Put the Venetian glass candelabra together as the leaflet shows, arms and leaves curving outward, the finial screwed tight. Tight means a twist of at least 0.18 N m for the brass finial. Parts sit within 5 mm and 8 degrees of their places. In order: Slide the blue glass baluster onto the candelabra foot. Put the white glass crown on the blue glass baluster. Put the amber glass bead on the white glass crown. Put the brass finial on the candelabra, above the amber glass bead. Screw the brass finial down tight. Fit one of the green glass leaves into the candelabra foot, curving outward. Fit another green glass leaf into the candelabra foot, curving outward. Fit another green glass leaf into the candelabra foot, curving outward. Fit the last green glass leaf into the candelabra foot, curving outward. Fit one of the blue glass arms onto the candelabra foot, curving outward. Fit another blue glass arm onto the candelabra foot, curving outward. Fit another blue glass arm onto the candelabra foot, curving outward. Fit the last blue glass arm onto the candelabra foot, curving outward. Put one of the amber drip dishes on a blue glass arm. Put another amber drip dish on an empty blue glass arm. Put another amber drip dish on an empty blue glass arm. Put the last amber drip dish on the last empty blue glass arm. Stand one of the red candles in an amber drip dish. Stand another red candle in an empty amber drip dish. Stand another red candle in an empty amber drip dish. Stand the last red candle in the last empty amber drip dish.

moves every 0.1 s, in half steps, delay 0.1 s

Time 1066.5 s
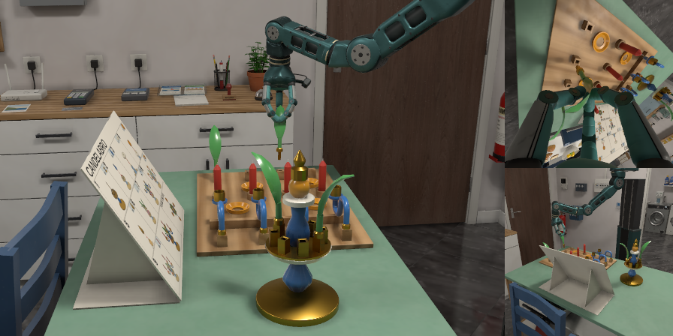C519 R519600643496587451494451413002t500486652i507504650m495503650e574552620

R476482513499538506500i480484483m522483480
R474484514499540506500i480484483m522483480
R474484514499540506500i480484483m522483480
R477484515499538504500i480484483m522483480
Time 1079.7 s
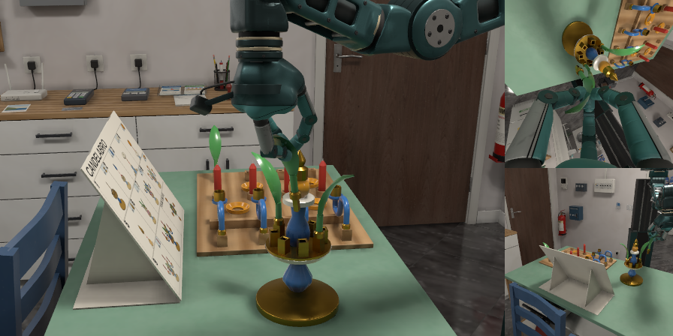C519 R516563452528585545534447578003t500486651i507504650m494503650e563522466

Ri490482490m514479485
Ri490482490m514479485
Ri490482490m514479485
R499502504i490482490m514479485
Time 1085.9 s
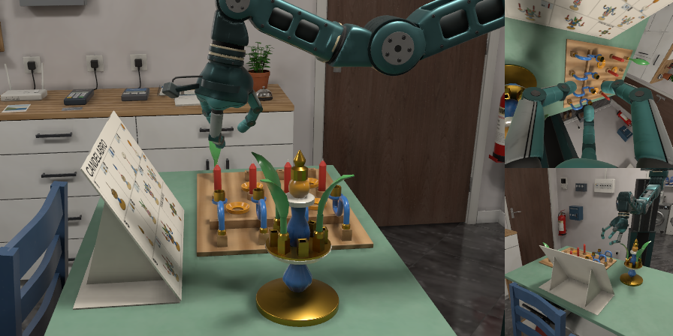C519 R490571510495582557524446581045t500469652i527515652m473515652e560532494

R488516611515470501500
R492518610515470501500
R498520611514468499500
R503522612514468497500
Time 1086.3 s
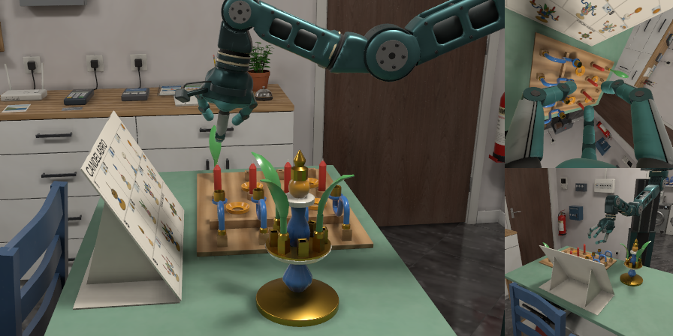C519 R487575533482576562508438578045t500469652i527515652m473515652e562536505

R508524611516468497500
R512524610516468497500
R520528608515466495500
R526530607513464495500
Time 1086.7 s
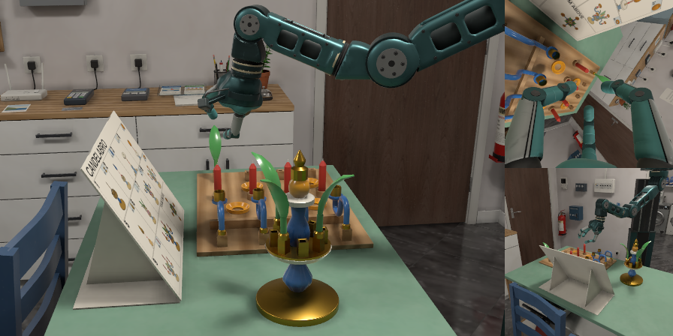C519 R489580556469571564488431571045t500469652i527515652m473515652e566541516

R533532603513464493500
R541534601513464493500
R548536596512464491500
R553540591512464491500
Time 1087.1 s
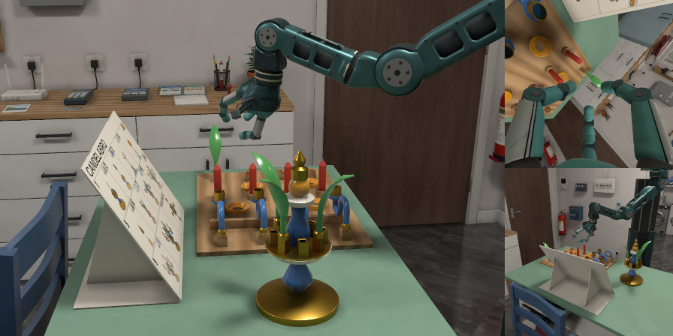C519 R496587577457567560468426559045t500469652i527515652m473515652e573547526

R558542583512464491500
R560542575512466489500
R551538562510474492500
R535530545507482496500
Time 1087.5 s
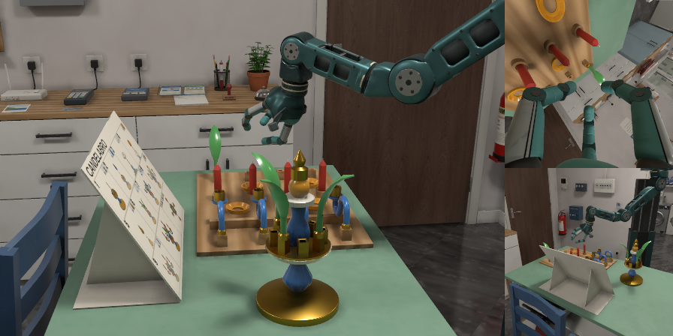C519 R507595594447566554450425543045t500469652i527515652m473515652e583554534

R520518524506490499500
hold
hold
hold
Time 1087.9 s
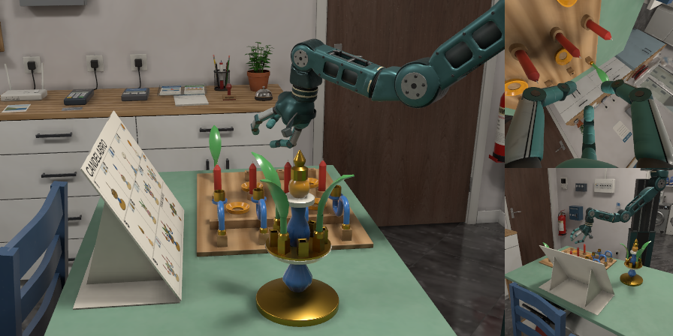C519 R511598598444565552447424537045t500469652i527515652m473515652e587556537

hold
R500500500
B497500503
B493500508
B487500515
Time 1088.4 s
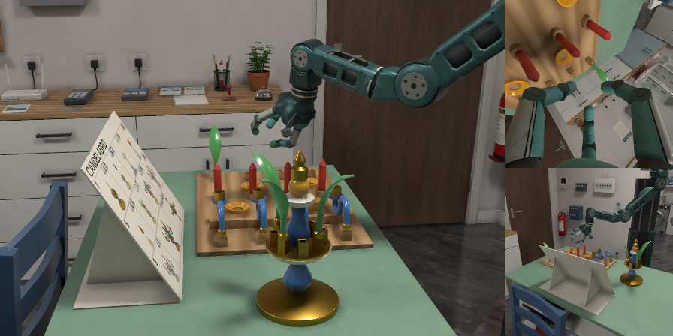C519 R511598598444565552447424537045t500469652i527515652m473515652e587556537

B482500522
R502498502 B477499529
R502498500 B473499536
B468498541
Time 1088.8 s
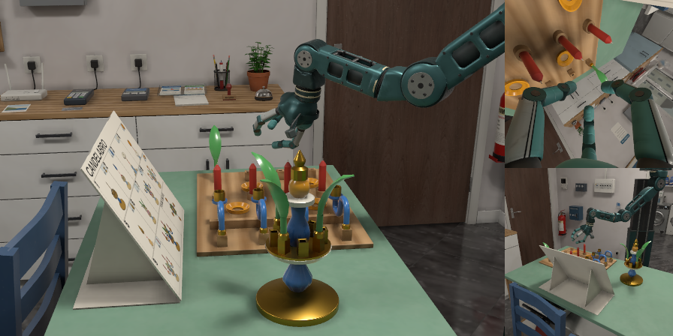C519 R512598595441565549445424534045t500469652i527515652m473515652e592556539

B463498546
B458497551
R502500502 B453497554
B449497559
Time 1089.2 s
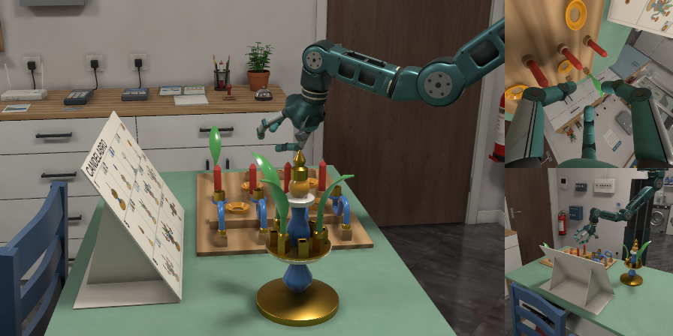C519 R514598588437565543441424528045t500469652i527515652m473515652e599556540

B445496562
B442496567
B439495569
R498500500 B436495572
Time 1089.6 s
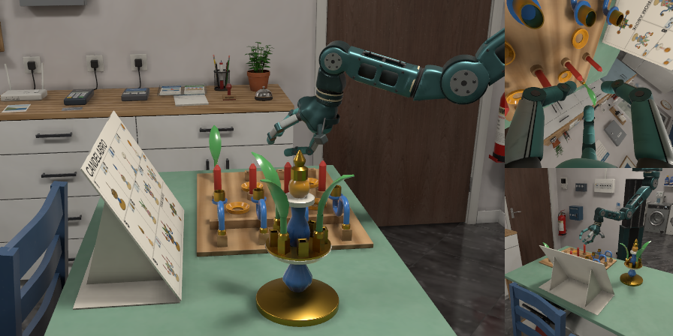C519 R519598578430564531437424517045t500469652i527515652m473515652e611556546

B432494574
B429494576
R500500502 B428494578
B426494580
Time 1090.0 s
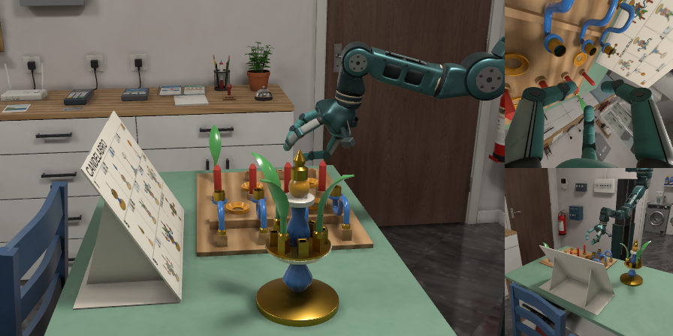C519 R527598567425564515435424503045t500469652i527515652m473515652e624556555

R500502500500498498500 B424493582
R498502500 B423493584
B422493584
B421493584
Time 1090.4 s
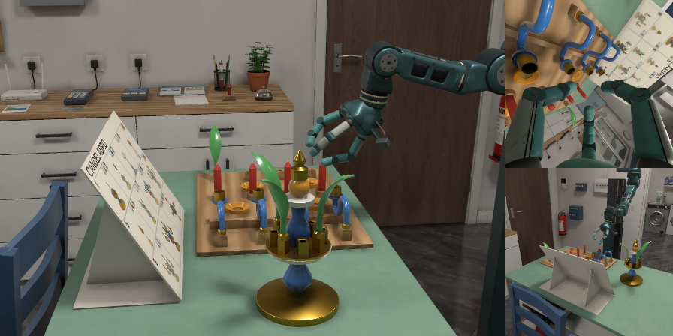C519 R540598557424565496436424487045t500469652i527515652m473515652e637556569

B421493585
B421493586
B421493586
B421493585
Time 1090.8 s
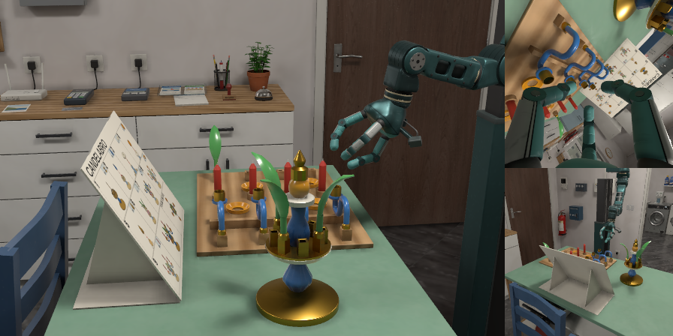C519 R555598552427565478441424472045t500469652i527515652m473515652e645555587

B423493584
B424493582
B426493580
B428494576
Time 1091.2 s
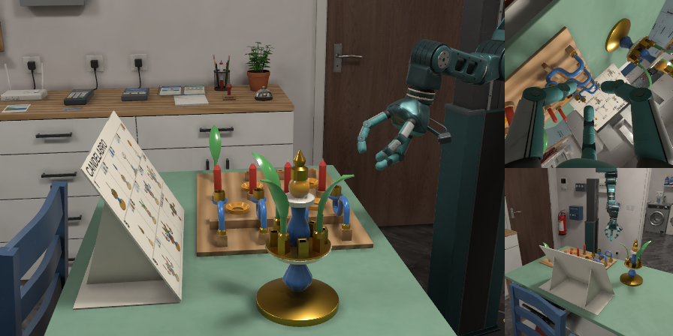C519 R570598549435565460450424458045t500469652i527515652m473515652e649555606

B430494573
B433495570
B435495568
B439496563
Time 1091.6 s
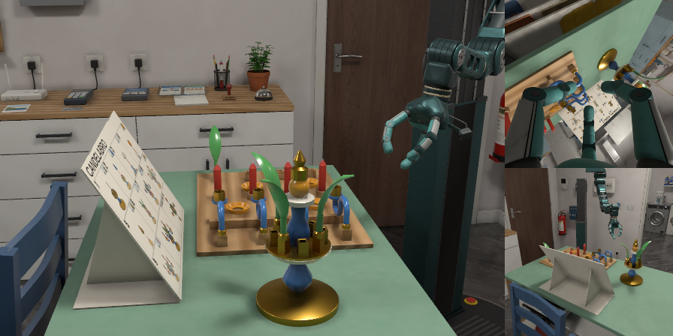C519 R585598550446565447461424448045t500469652i527515652m473515652e649555624

B442496560
B446497555
B449497551
R500500498 B453498546
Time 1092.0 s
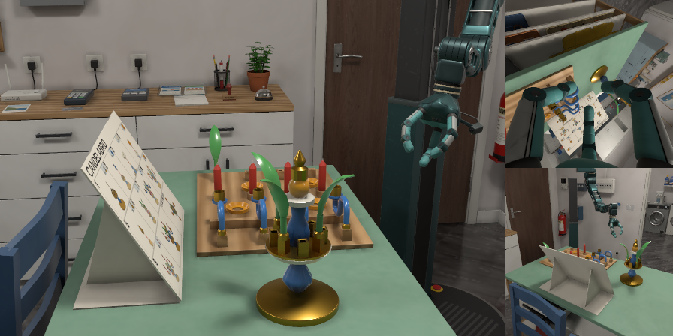C519 R596598554457565437471424441045t500469652i527515652m473515652e646555638

B458498542
B463498537
R500502498 B467499532
B472499526
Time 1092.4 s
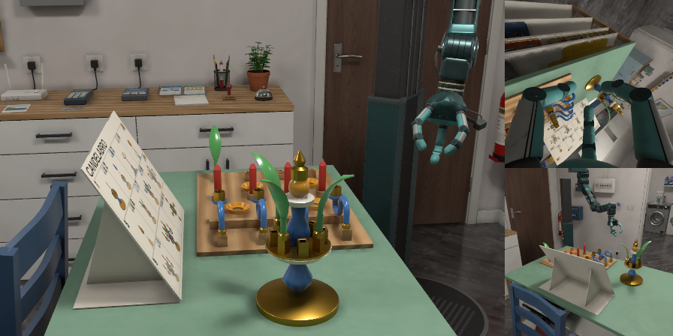C519 R604598558466565432480424438045t500469652i527515652m473515652e641555648

R500500498500502500500 B476499521
R500500500 B482500517
R500500500 B487500511
B492500507
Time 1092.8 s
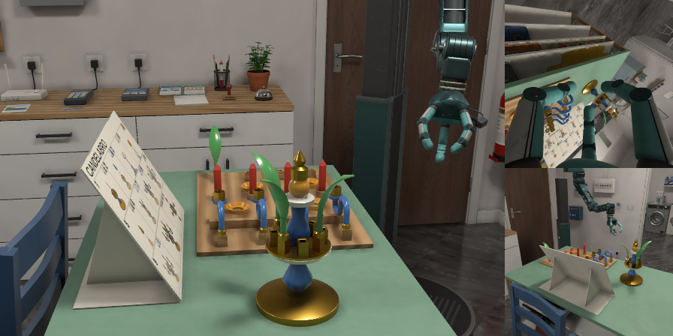C519 R607598561471565430484424437045t500469652i527515652m473515652e638555653

hold
hold
hold
hold
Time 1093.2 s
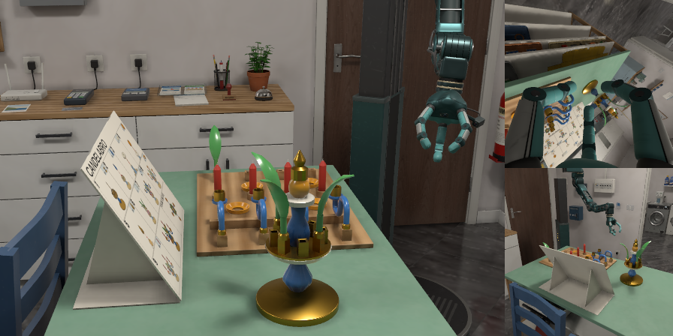C519 R606598561471565430484424437045t500469652i527515652m473515652e636555654

hold
hold
hold
hold
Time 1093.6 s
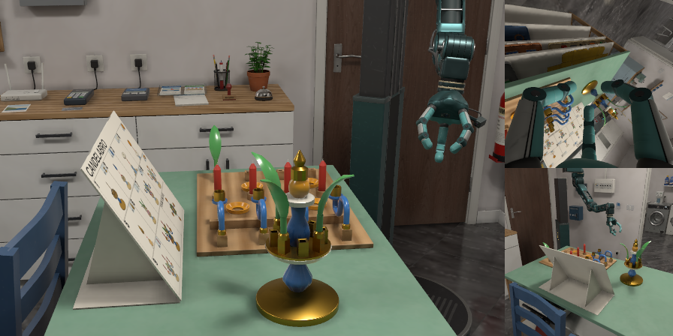C519 R607598561471565430484424436045t500469652i527515652m473515652e637555654

B499500500
B494500496
B485500490
B473500482
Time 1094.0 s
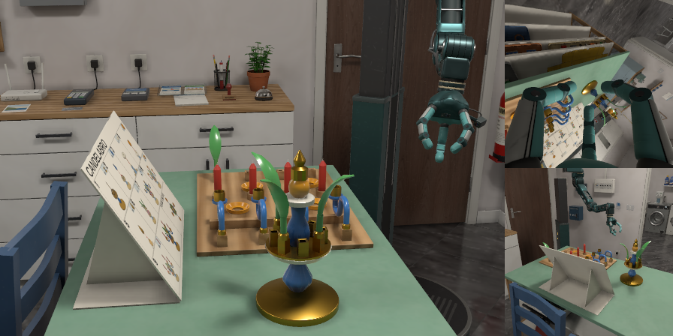C519 R607598561471565430485424436045t500469652i527515652m473515652e636555655

B461501474
R489498505 B451502467
B443502463
R493498504 B436503460
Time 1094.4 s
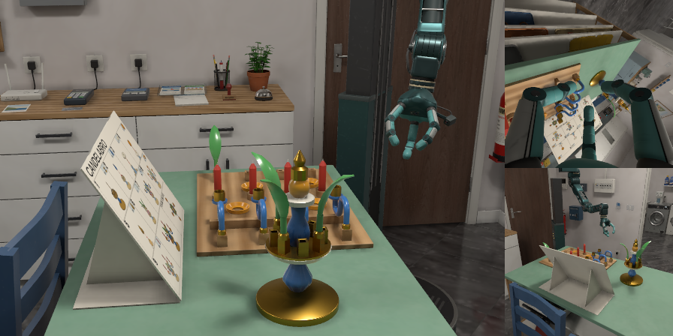C519 R586598570467565431481424437045t500469652i527515652m473515652e620555662

B432503458
B430504457
B429504459
B431504460
